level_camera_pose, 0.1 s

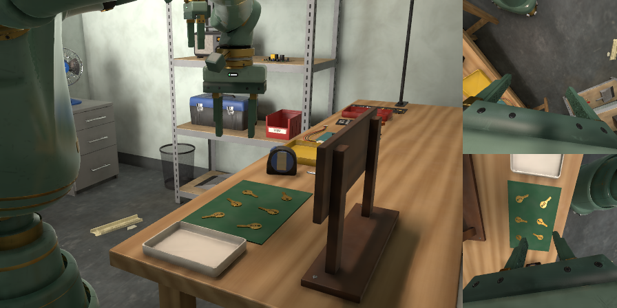R 6 193 775, 0 100 -1, -99 0 17, 50. L -108 60 1328, 0 100 0, -32 0 95, 110. Camera 1151, 0 30 96, 100 1 0
R502548444500600499401500517050 L473515582500600500468500595110

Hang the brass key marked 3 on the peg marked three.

R504554449500600500400500501043
